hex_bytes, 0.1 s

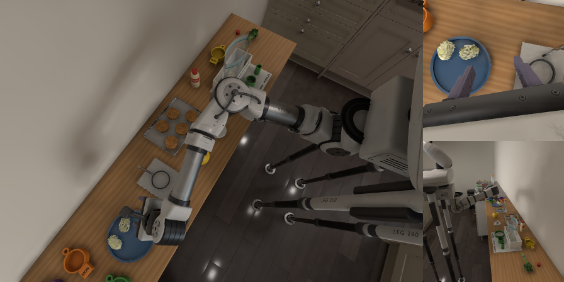R -216 684 -19, -58 79 17, 15 -10 98, 70. Base. Camera 1700, 3 95 32, 100 -3 0

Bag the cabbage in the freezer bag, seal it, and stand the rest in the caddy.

85073A85F80D8407E15C9800800800
